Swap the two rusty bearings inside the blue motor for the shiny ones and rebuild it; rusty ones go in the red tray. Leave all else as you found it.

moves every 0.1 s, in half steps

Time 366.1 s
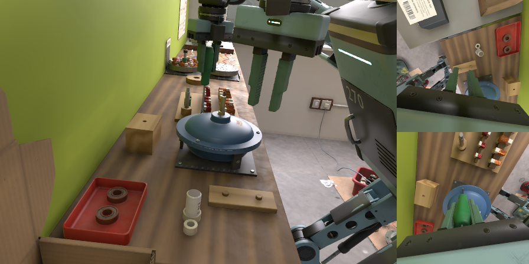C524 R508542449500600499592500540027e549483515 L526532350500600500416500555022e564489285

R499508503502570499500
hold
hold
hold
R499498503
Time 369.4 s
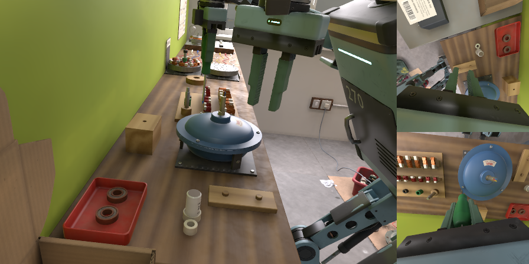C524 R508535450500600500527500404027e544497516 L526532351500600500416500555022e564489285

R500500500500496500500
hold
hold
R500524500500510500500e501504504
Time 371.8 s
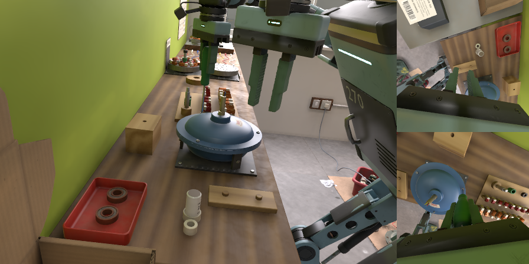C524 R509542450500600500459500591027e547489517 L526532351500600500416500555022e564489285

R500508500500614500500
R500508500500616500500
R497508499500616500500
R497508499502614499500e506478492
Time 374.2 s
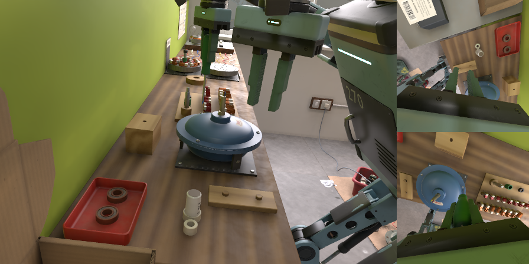C524 R508535450500600500446500584027e547488516 L525532351500600500416500555022e564489285

R501500502501392502500
R500500500500392500500
R498500501500390500500e493516498
R497500499500390500500
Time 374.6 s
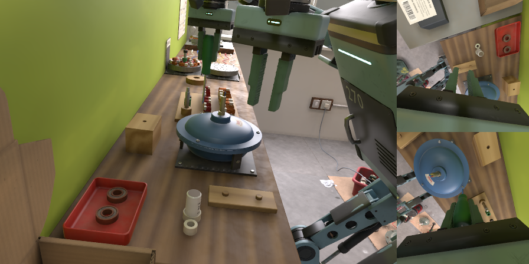C524 R508535450500600500402500519027e546492517 L526532351500600500416500555022e564489285

R497500499500390500500
R497500499498390501500e496512499
R498502501498390501500
R500500500500392500500
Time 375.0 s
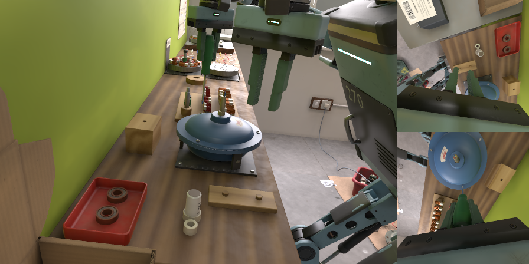C524 R508535450500600500414500450027e545495517 L525532351500600500416500555022e564489285

R499500498500392500500
R499500496500390500500e494512496
R499500498500392500500
R499500498500406500500
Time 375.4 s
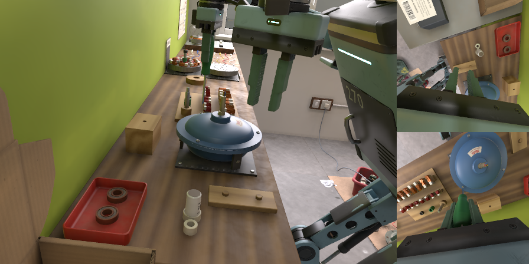C524 R508535450500600500486500401027e543498516 L525532351500600500416500555022e564489285

R499500498500424500500
R502500499500448500500
R502500499500470500500
hold
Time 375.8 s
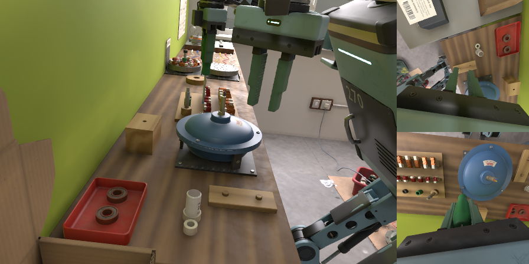C524 R508535450500600500527500404027e543500515 L525532351500600500416500555022e564489285

R500498500500496500500
hold
hold
R500526500500510500500e502506506
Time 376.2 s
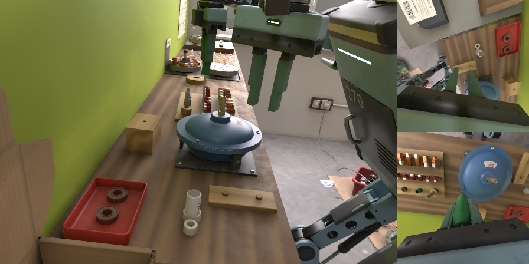C524 R508535450500600500529500404027e543500515 L525532351500600500416500555022e564489285

R500548500501518502500e501518510
R500542500500514500500e500518506
R500522500498506501500e499510504
R500512500500506500500e501504504
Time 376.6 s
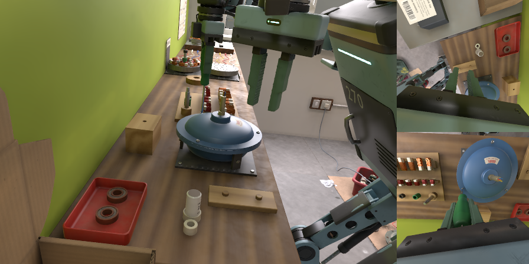C524 R508542450500600500520500402027e543503517 L525532351500600500416500555022e564489285

R500508500500518500500
R499508503500556500500
R499508503500592500500
R499508503500610500500
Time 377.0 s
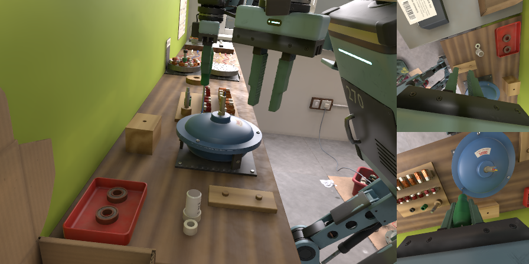C524 R508542450500600500483500402027e543502517 L526532351500600500416500555022e564489285

R501508502500616500500e506486504
R501508502500616500500
R501508502500614500500
R501508502499616498500
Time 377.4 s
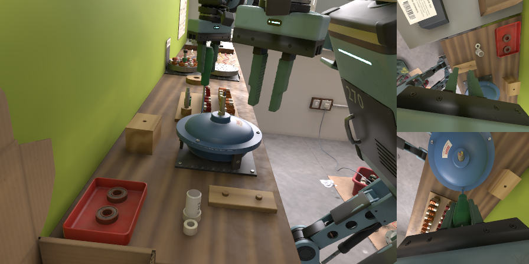C524 R508542450500600500421500439027e544499517 L526532351500600500416500555022e564489285

R500508500500616500500e505486503
R502508499500616500500
R502508499500616500500
R502508499500614500500
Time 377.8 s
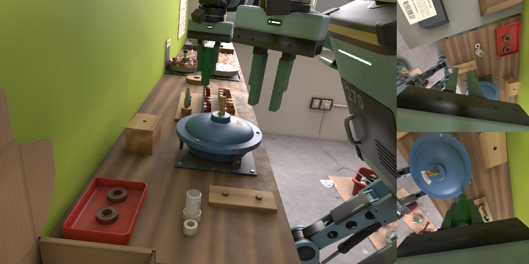C524 R508542450500600500405500530027e545496518 L526532351500600500416500555022e564489285

R499508498499614498500e504486501
R499508498500616500500
R499508498500616500500
R499508498500616500500
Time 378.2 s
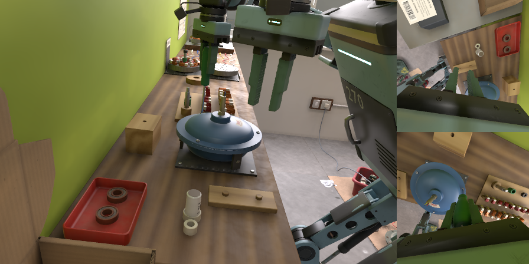C524 R509542450500600500459500591027e546493517 L526532351500600500416500555022e564489285

R499508498500616500500e504486499
R499508498500616500500e506480498
R498508501500614500500e506482498
R498508501500616500500e506484500
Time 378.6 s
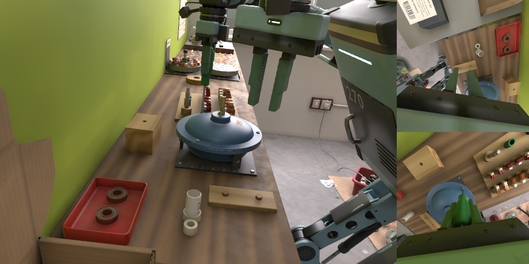C524 R509542450500600500531500595027e547489517 L526532351500600500416500555022e564489285

R498508501500616500500e505482496
R498508501502616499500
R498508501502608499500
R498508501502568499500
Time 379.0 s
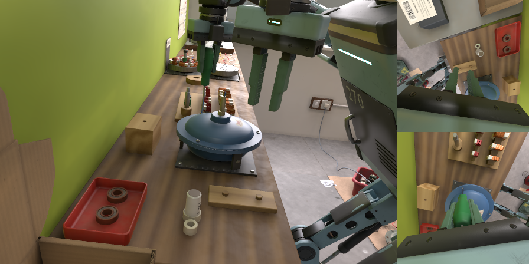C524 R509542449500600499595500531027e548486516 L526532350500600500416500555022e564489285

R499508503500526500500
hold
hold
R500498500
